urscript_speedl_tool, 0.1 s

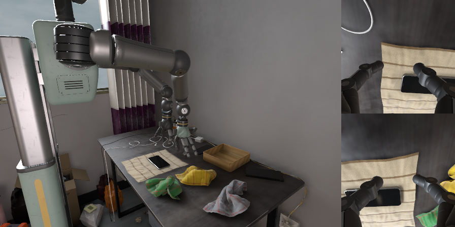R 42 450 969, -8 100 -4, 53 0 -85, 46, tips 0 -33 145, 23 103 129, 0 31 146, -23 101 131. L -45 448 1116, -7 100 -5, 53 -1 -85, 46, tips 0 33 145, 23 -103 129, 0 -30 147, -23 -103 129. Base. Camera 1255, -1 23 97, 100 4 0

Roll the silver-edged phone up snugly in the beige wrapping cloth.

speedl(in_tool([0.010, 0.004, 0.003, -0.01, -0.02, -0.11]), a=5) # right
rq_move(162) # right
set_thumb([0.000, 0.000, 0.000]) # right
set_index([0.000, 0.000, 0.000]) # right
set_middle([0.000, 0.000, 0.000]) # right
set_ring([0.000, 0.000, 0.000]) # right
speedl(in_tool([0.000, 0.007, 0.008, 0.01, 0.01, 0.07]), a=5) # left
rq_move(161) # left
set_thumb([0.000, 0.000, 0.000]) # left
set_index([0.000, 0.000, 0.000]) # left
set_middle([0.000, 0.000, 0.000]) # left
set_ring([0.000, 0.000, 0.000]) # left
set_base([0.000, 0.000, 0.00])
